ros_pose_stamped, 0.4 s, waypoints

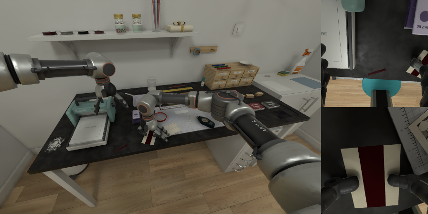R 582 -53 1, -1 -2 -100, -40 -92 2, 36, tips 0 -29 128, 23 102 129, 0 24 130, -23 102 130. L 666 129 179, 0 0 -100, 0 -100 0, 126, tips 0 76 145, 23 -74 147, 0 -74 147, -23 -74 147. Camera 134 -18 571, 77 -17 -62, -21 -98 0
right_pose: {position: {x: 0.5825, y: -0.0532, z: 0.0010}, orientation: {x: 0.979, y: -0.202, z: -0.002, w: 0.012}}
right_gripper: {position: 0.0355}
right_thumb: {thumb_x: 0.0000, thumb_y: -0.0289, thumb_z: 0.1284}
right_index: {index_x: 0.0230, index_y: 0.1023, index_z: 0.1289}
right_middle: {middle_x: 0.0000, middle_y: 0.0244, middle_z: 0.1304}
right_ring: {ring_x: -0.0230, ring_y: 0.1015, ring_z: 0.1299}
left_pose: {position: {x: 0.6658, y: 0.1295, z: 0.1789}, orientation: {x: -1.000, y: 0.000, z: 0.000, w: 0.000}}
left_gripper: {position: 0.1261}
left_thumb: {thumb_x: 0.0000, thumb_y: 0.0757, thumb_z: 0.1449}
left_index: {index_x: 0.0230, index_y: -0.0740, index_z: 0.1466}
left_middle: {middle_x: 0.0000, middle_y: -0.0740, middle_z: 0.1466}
left_ring: {ring_x: -0.0230, ring_y: -0.0740, ring_z: 0.1466}

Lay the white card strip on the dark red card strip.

right_pose: {position: {x: 0.5886, y: -0.0636, z: 0.0502}, orientation: {x: 0.968, y: -0.250, z: -0.002, w: 0.011}}
right_gripper: {position: 0.0351}
right_thumb: {thumb_x: 0.0000, thumb_y: -0.0273, thumb_z: 0.1284}
right_index: {index_x: 0.0230, index_y: 0.1023, index_z: 0.1290}
right_middle: {middle_x: 0.0000, middle_y: 0.0245, middle_z: 0.1303}
right_ring: {ring_x: -0.0230, ring_y: 0.1019, ring_z: 0.1296}
left_pose: {position: {x: 0.6659, y: 0.1296, z: 0.1790}, orientation: {x: -1.000, y: 0.000, z: 0.000, w: 0.000}}
